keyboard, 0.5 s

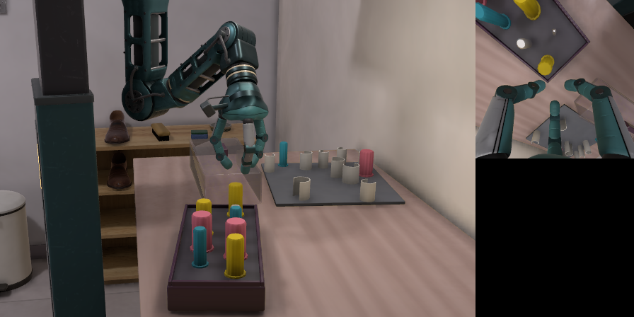R 11 356 1152, -1 100 -2, -24 1 97, 37, tips 0 -27 152, 24 14 153, -23 13 152. Base. Camera 1279, 0 29 96, 100 -1 0

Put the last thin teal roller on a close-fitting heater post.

> d32 f9 w113 q10 middle 0 0 1
